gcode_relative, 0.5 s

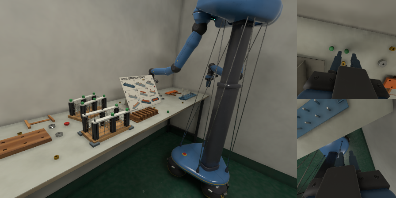R 318 -215 164, 1 0 -100, 25 -97 0, 19. L 549 436 68, 13 8 -99, 50 -86 0, 32. Base. Camera -903 969 439, 89 -33 -30, -33 -94 7

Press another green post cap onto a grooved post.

T2 G91 G1 X3.3 Y0.6 Z-22.4
